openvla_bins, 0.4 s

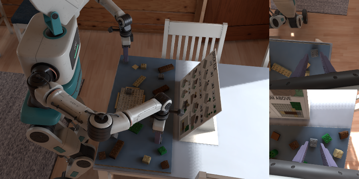R 113 226 1391, -1 68 73, -22 71 -67, 46. L -55 -201 1778, -1 68 73, -10 -73 68, 45. Base. Camera 1224, 1 -68 -73

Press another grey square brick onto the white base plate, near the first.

128 128 128 128 128 128 91 128 131 133 129 130 128 91 128 128 128
